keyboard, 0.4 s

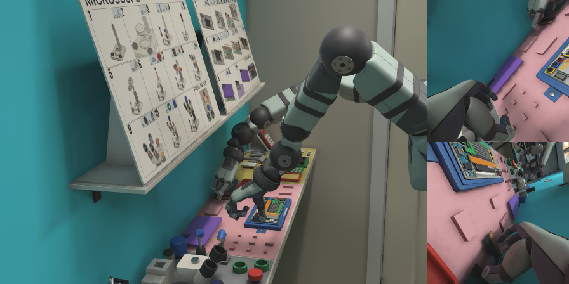R -5 585 1394, -33 94 9, -29 -1 -96, 18, tips 13 18 91, 14 61 91, 5 36 62, -8 34 55. L 53 528 1101, 0 100 0, 96 0 -30, 21, tips 13 -16 91, 14 -62 92, 5 -36 62, -9 -34 55. Base. Camera 591, -1 28 96, 100 5 0

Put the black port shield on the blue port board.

R> f4
